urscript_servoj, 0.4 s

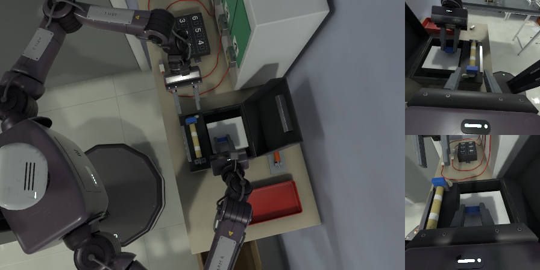R joints 90 70 -97 111 -33 22 -111, 525 -132 80, 28 77 -58, 94 -34 0, 31. L joints 85 40 -79 89 -65 42 -139, 486 7 127, -28 -77 -57, -94 34 0, 50. Torso joints 640. Base. Camera 361 -239 1248, 10 13 -99, 84 -54 1
servoj([1.5658, 1.2213, -1.6978, 1.9301, -0.5719, 0.3782, -1.9315]) # right
rq_move(184) # right
servoj([1.4826, 0.6894, -1.3709, 1.5485, -1.1367, 0.7378, -2.4217]) # left
rq_move(140) # left
set_torso([0.640])
set_base([0.000, 0.000, 0.0000])

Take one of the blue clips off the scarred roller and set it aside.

servoj([1.5487, 1.2179, -1.7031, 1.9243, -0.5542, 0.3761, -1.9407]) # right
rq_move(149) # right
servoj([1.4835, 0.6863, -1.3733, 1.5463, -1.1380, 0.7369, -2.4230]) # left
